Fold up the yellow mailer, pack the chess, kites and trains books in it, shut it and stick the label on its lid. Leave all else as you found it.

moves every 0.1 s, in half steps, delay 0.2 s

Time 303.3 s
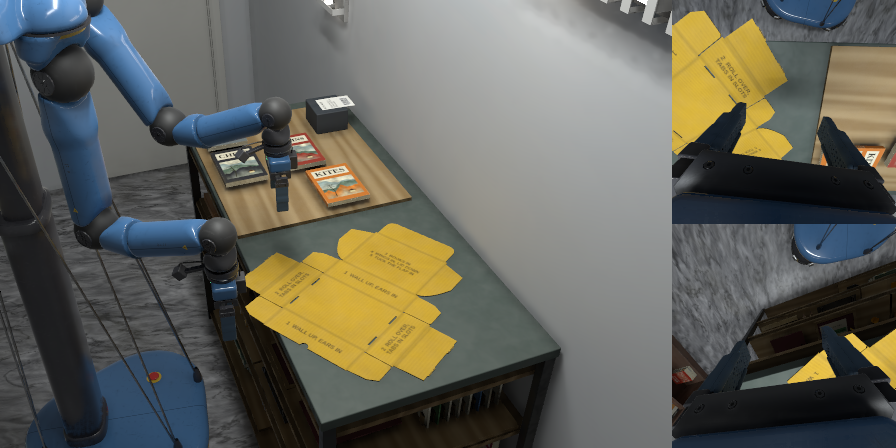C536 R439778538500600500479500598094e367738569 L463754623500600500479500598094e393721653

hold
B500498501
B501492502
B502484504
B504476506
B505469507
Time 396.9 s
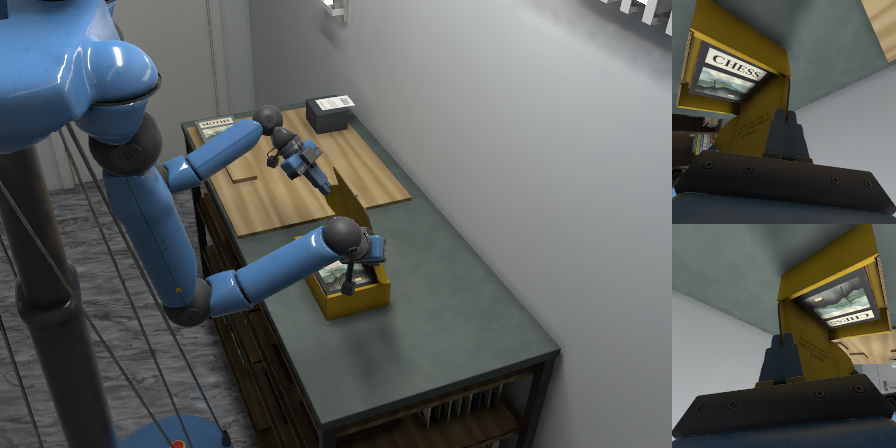C536 R519756564536573559407523529002e427736508 L493755631566572480550478584002e388736611

R479506517519570509500 L498508473480430495500
R483506518519566507500 L500508474481432493500
R485506520520564505500 L502508474481434491500
R485508520520562503500 L503508474481438489500
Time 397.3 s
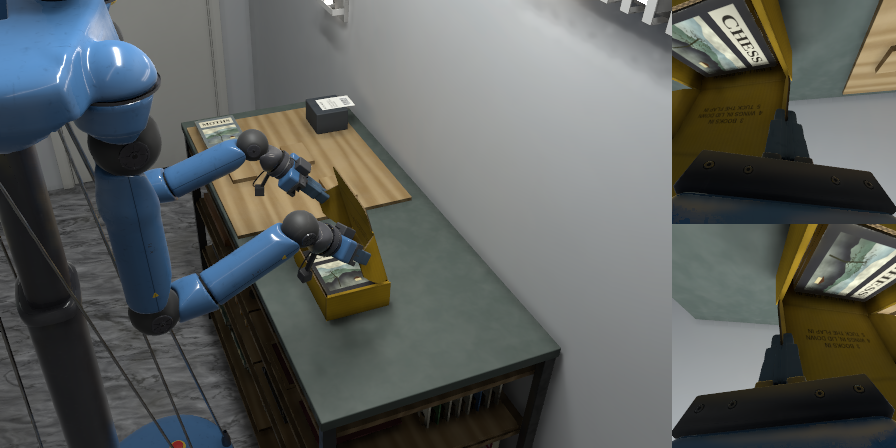C536 R514757567561567542436510576002e412737504 L491756625574567509496490599002e374737605

R484514512519542493500 L496514481490458483500
R482520500515516480500 L485522488501484476500
R479530489512500469500 L477530493510498469500
R476536485513498463500 L473536492515502466500
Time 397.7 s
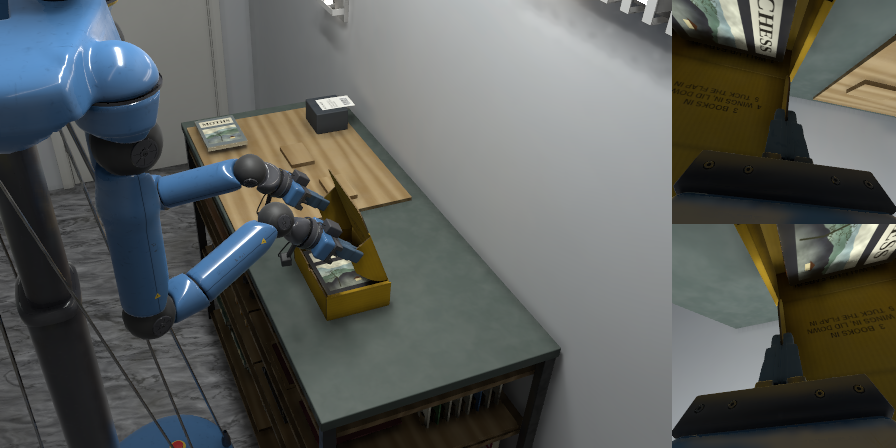C536 R509759570579556526469498595002e407737498 L490758620576556533459502591002e366737605

R480534487511498467500 L476536495514504468500
R485530490510498473500 L482530496512502473500
R489528492507498477500 L486528496511500477500
R491522495506500485518 L490522497506502483500
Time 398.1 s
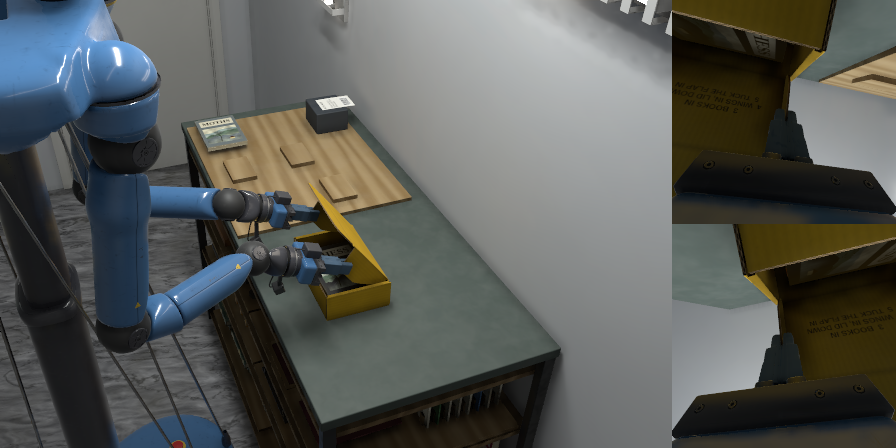C536 R505765568590530533466499594002e400735489 L485765619588531536462502592002e355735607

R496512497503500494500 L496512497
L498506500500500500500
R500504500 L500504500
hold
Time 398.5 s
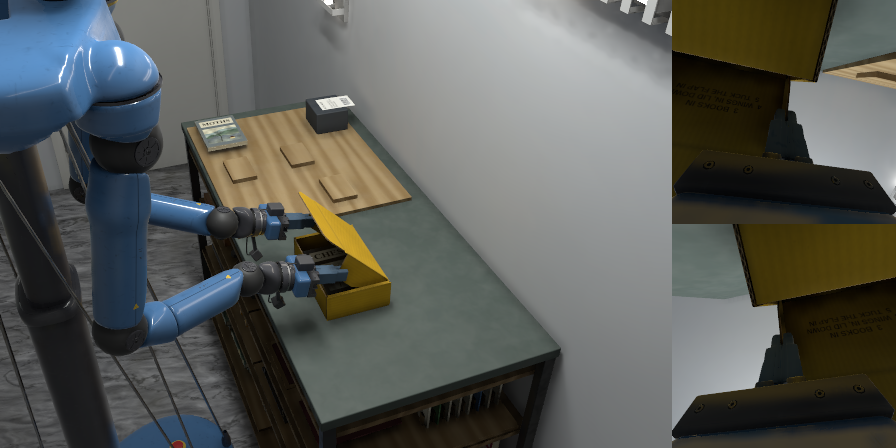C536 R503768567591521534465499594002e400735488 L484768618591522536463502593002e354735608

hold
R487492490496498499500
R460480470490494501500
R457478462484492502540
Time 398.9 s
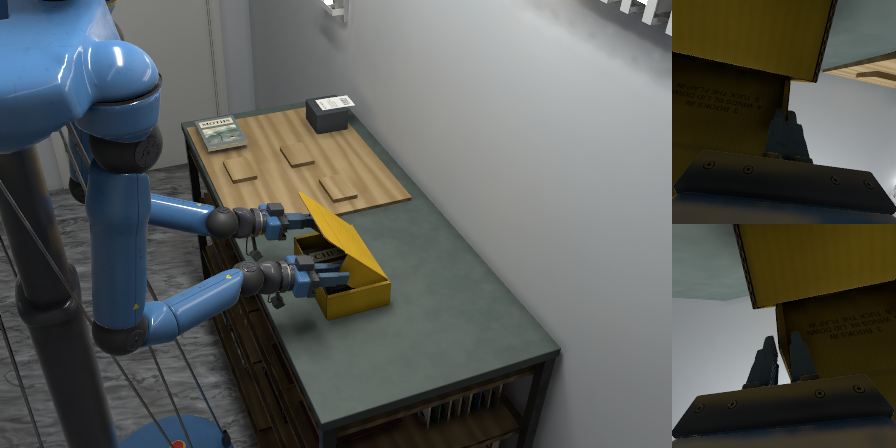C536 R502768567591522534465500594020e399735487 L484768618591522536463502593002e354735608

R484478470480490499540
R509480477478486499540
R515480478478486499540
R513480480476488499536
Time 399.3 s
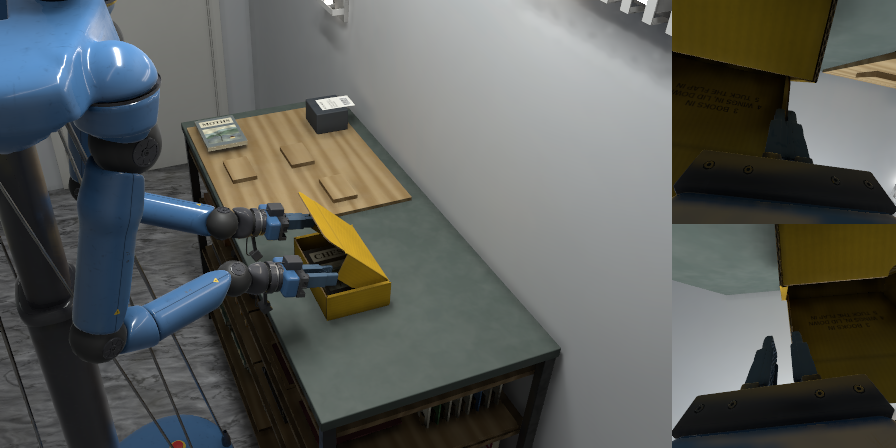C536 R497764560589527537458511590030e392732481 L484768618591522536463502593002e354735608

R513480480476488499500
R513480478476486499500
R512470485468482500500
R512456500460476499500
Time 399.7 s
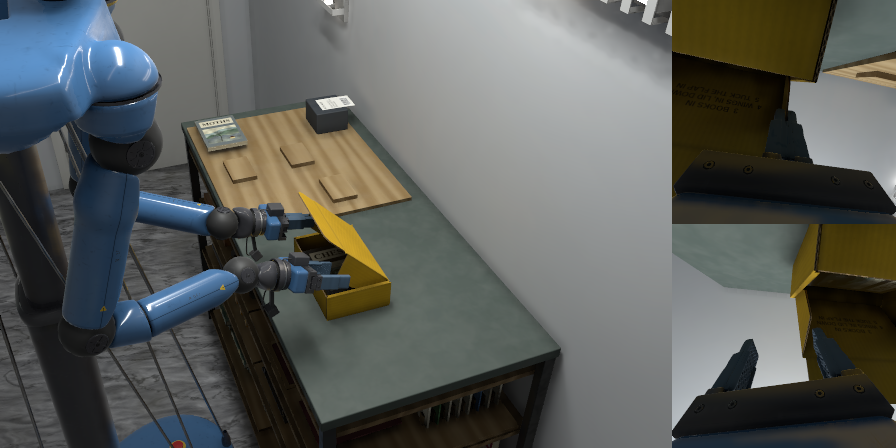C536 R500759555585534541450527582073e387731484 L484768618591522536463502593002e354735608

R511450506458474500500
R511444508452472499500
R514428514440464498500
R511418524430460499500
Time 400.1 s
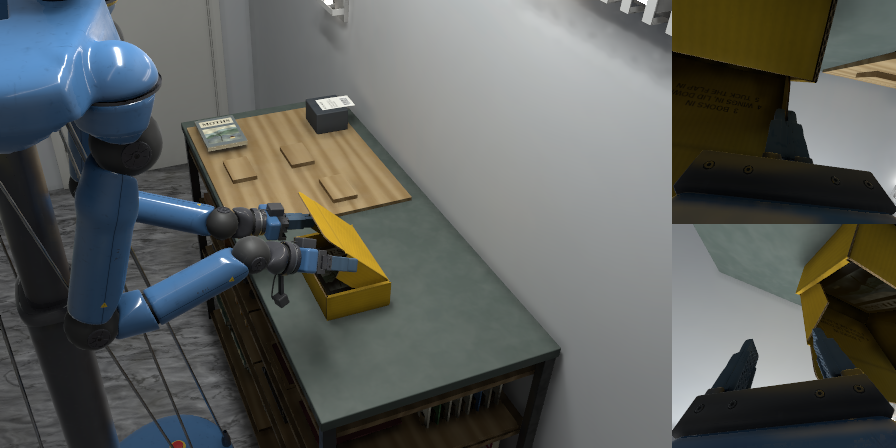C536 R503747555576549543435552556073e390733491 L484768618591522536463502593002e354735608

R499422540429460500500
R486434559436464499500
R469460579452472499500
R455484595466480499500
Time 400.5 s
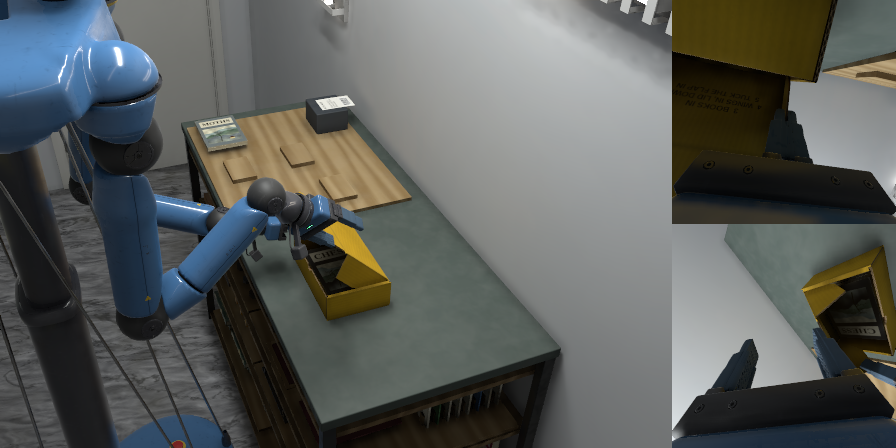C536 R502731564565568534427568503073e413738504 L484768618591522536463502593002e354735608

R448496600472484500500
R453502595476486501500
R478526574482490500500
R501544551490494501500
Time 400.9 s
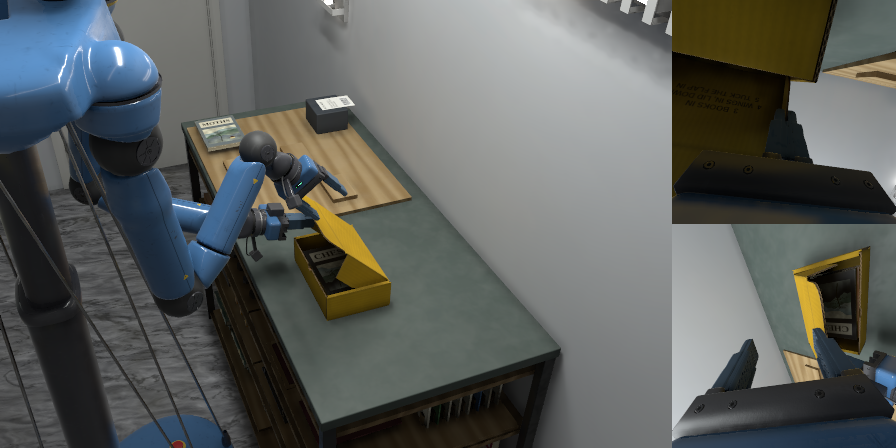C536 R493729582561575526428566480073e421736515 L484768618591522536463502593002e354735608

R507532525496496501500
hold
hold
hold
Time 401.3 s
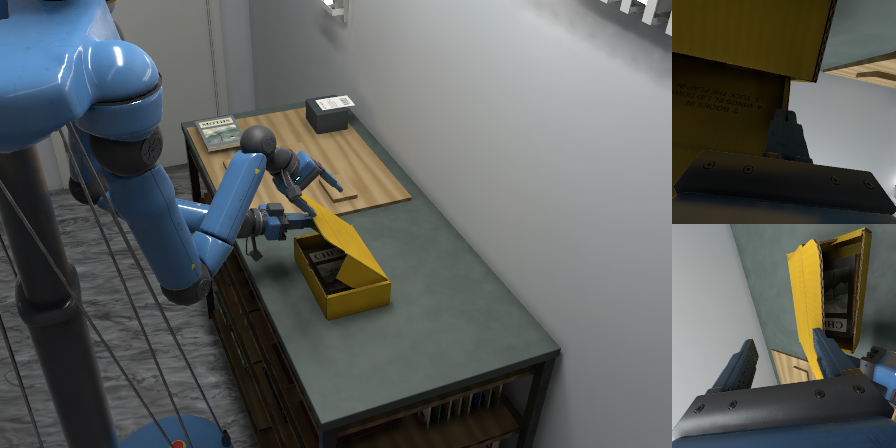C536 R492735592560577523429564472073e424735522 L484768618591522536463502593002e354735608

hold
hold
R502500498
hold
hold
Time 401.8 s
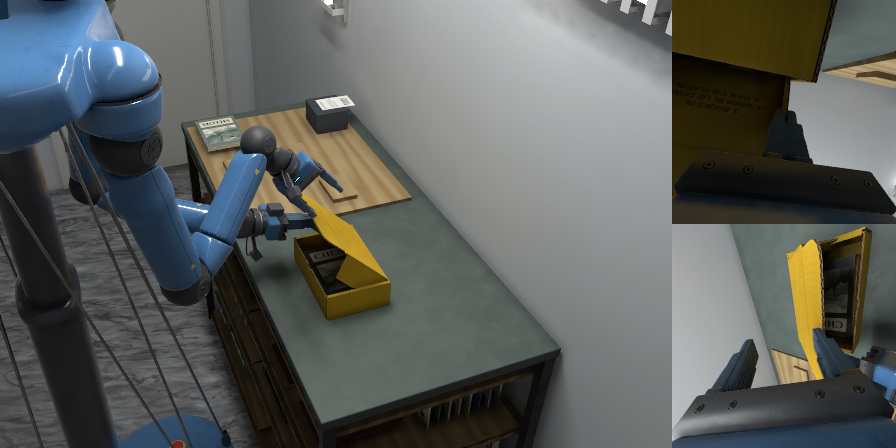C536 R492735592560577523429564472073e423735522 L484768618591522536463502593002e354735608

R498502500
R490514497497500504500
R483530494497500508500
R481540493497500510500
R487546494494500511500
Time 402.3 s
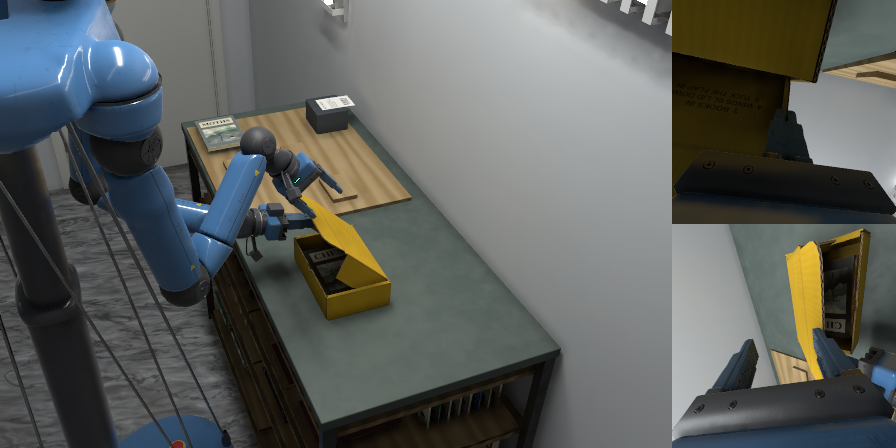C536 R492736591559577523428563472072e423735521 L484768618591521536463502593002e354735608

R494550497494500515500
R500552500494500517500 L502500500498500502518
R506550503494500517500
R510542503494500517500 L496498497
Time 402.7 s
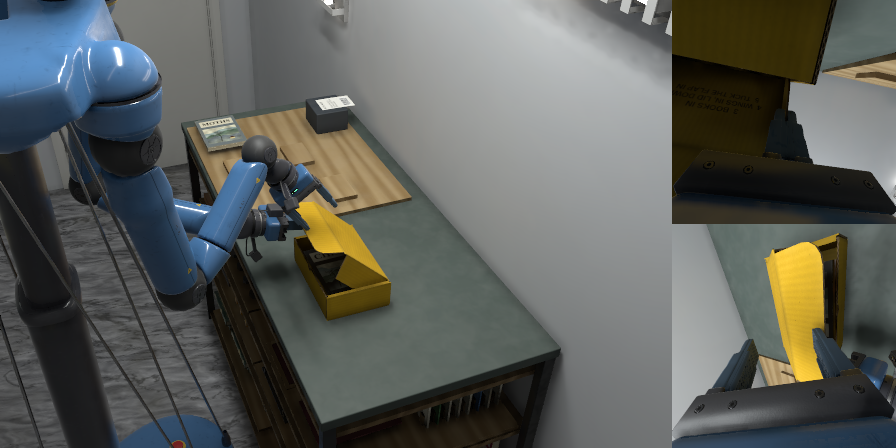C536 R489745590552583520423556470072e422736519 L484768618591522536463501593002e354735608

R508526503 L471492488
L448490481500500502480
R504502501 L461496493501504506500
L484500512503510508500
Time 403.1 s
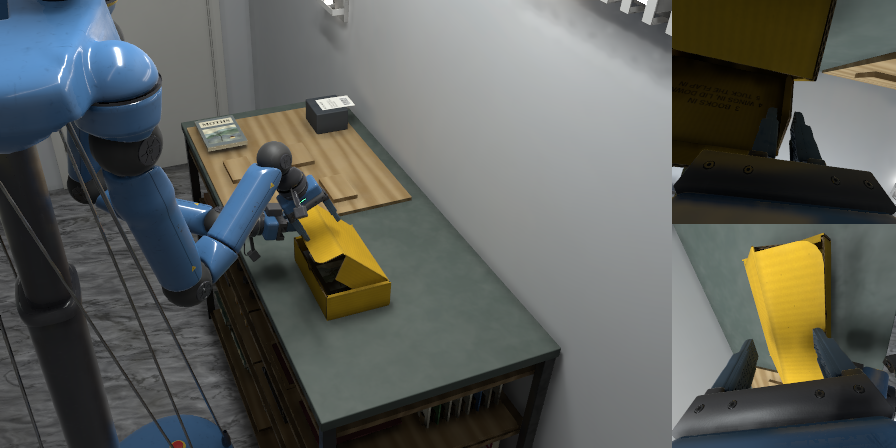C536 R490753590542589516417545468073e424735521 L479767616591523536463502593020e348734610

L495502520505510509500
R504502501500500500500 L497502520505510511500
L498502518505512511500
L497504520505512509500
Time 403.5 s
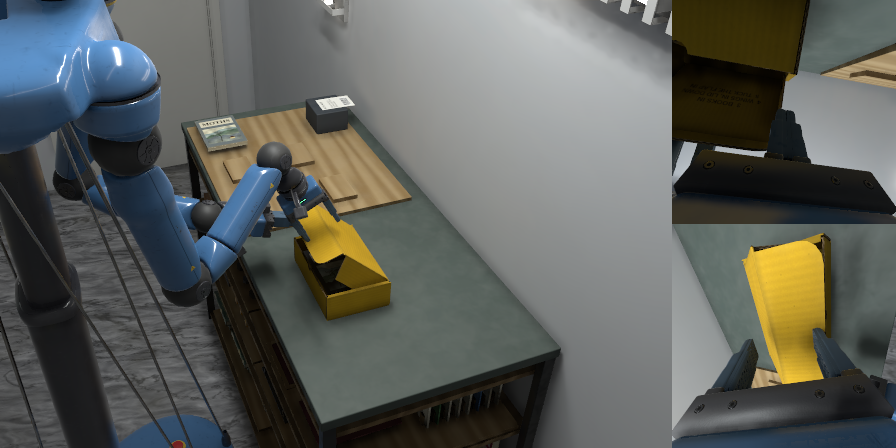C536 R490753590542589516417545468073e424735521 L475766618591526532468498595000e345733608

L497502520505510509500
L497500520505510509500
L495502520505510509500
L500502518505512511500
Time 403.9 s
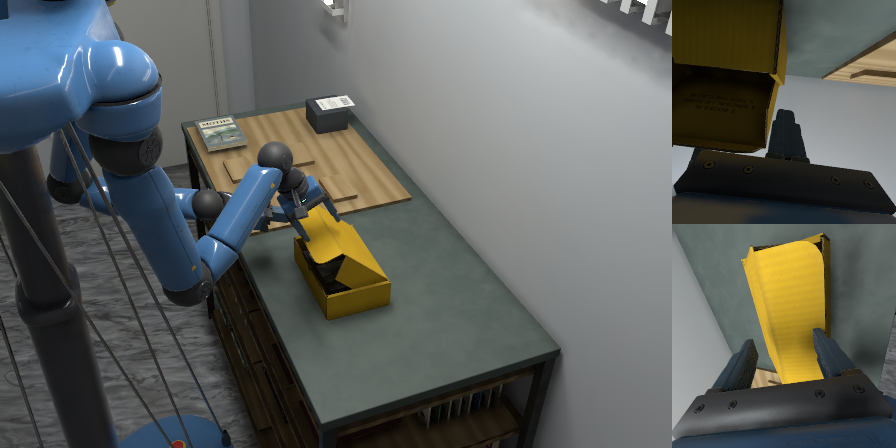C536 R490753590542589516417545468073e425735521 L474767623591533524477492597000e343732602

L512500516506516513500
L523500511508520515500
L523502507510522517500
L523502507510522517500
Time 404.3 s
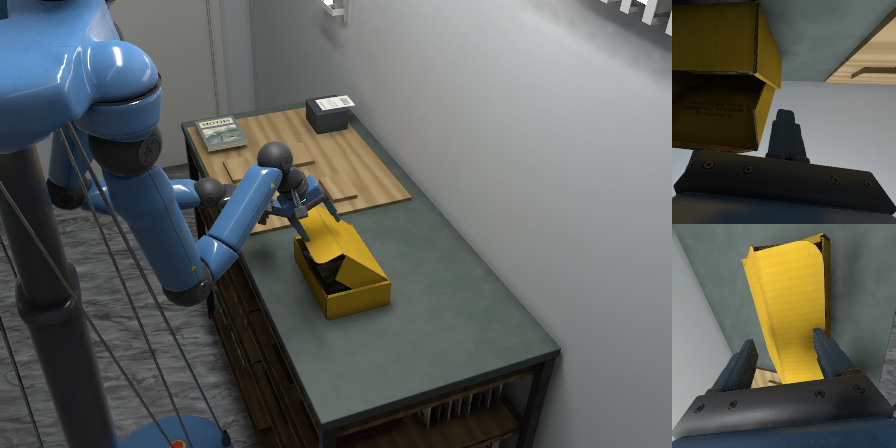C536 R490753590542589516417545468073e425735521 L475767626591538518486487598000e345732598

L523504509508522517500
L533506511511528526500
L555506513519544539500
L573508516524556548500
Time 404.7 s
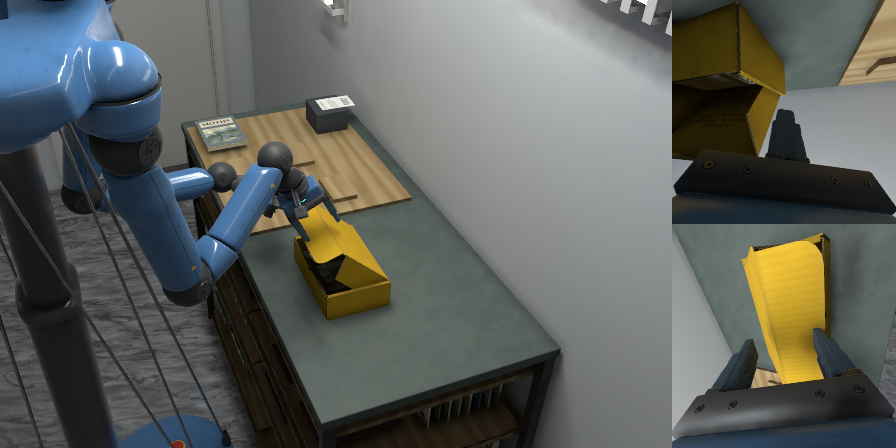C536 R490753590542589516417545468073e425735521 L480768628587549506504480598000e354735597

L576508518525560552500
L575512512525560552500
L577516496523558552500
L578522472522554547500
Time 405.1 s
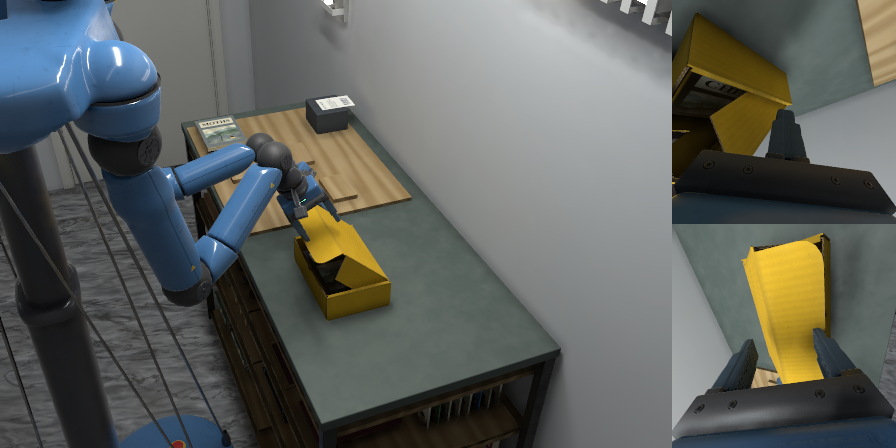C536 R490753590542589516417545468073e425735521 L494769631565575487548473583000e383737609

L574530445517542537500
L566538430514532528500
L558540427513528524500
L546536430510522517500
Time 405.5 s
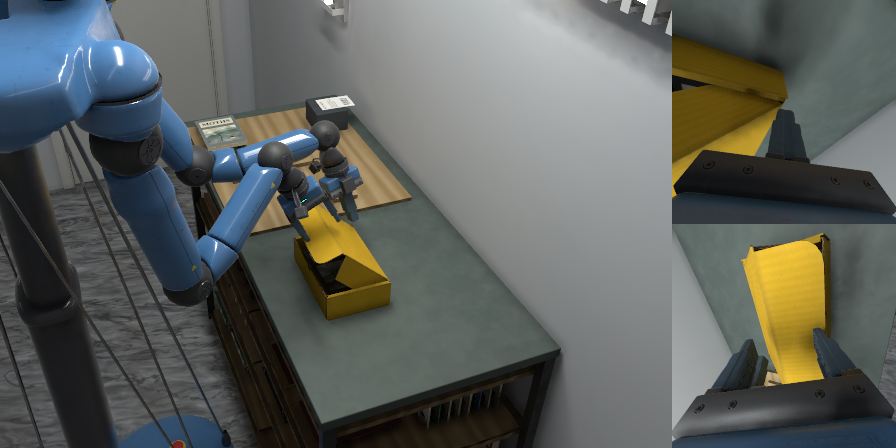C536 R490753590542589516417545468073e425735521 L513776624526595482586486550000e423723615

L521530436505510509500
R506512501497500504500 L503522450501502504500
R510538503494500513500 L497510475
R515560506489500523500
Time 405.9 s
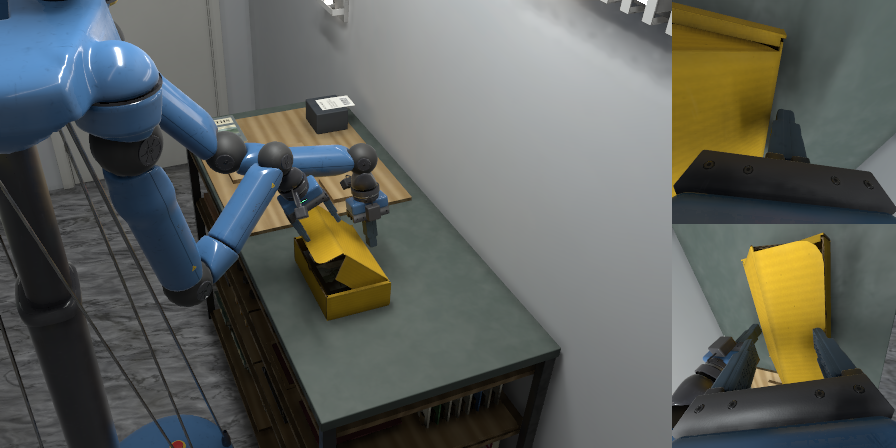C536 R490753590542589516417545468073e425735521 L521782610513598486593493537000e434715611

R521566509488500527500
R521564509491500523500 L500502498
R517554506494500515500
R510544503497500508500
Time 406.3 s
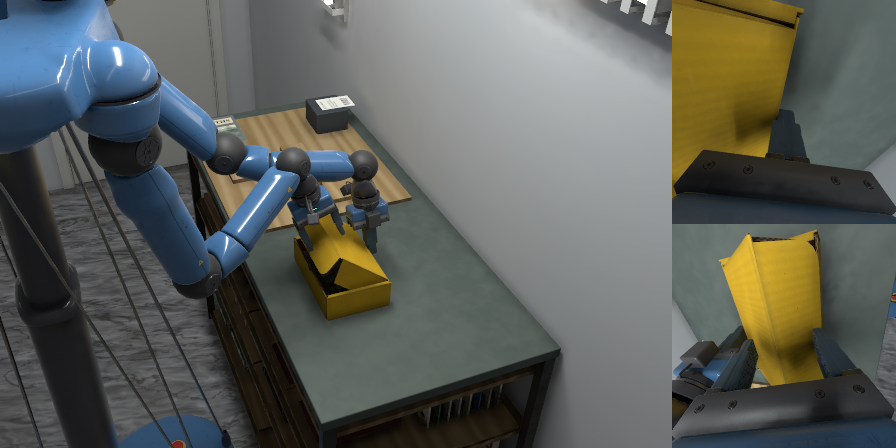C536 R492764591527596510411529465073e430733526 L520783607513598486593493537000e434715609

R502532500
R496526497500500498497
R491526495500500500508
R477518489
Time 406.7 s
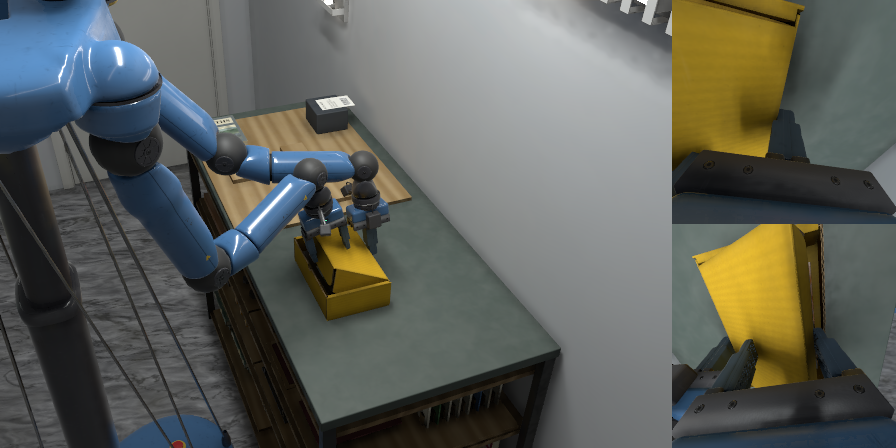C536 R494774592520598508409521465074e432732527 L520784607513598486593493537000e434715609

R450496479
R439490474
R458512482
R479538491
